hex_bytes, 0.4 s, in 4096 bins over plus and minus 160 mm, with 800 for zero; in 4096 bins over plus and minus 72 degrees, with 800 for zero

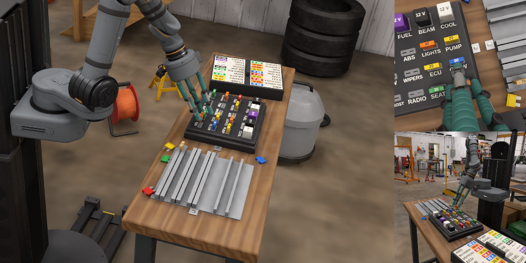R 109 842 1375, 48 87 -12, 21 -25 -94, 34. Base. Camera 927, 6 55 83, 99 -11 0

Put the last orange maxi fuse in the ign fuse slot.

7ED7F58298307DB7FACD3800800800
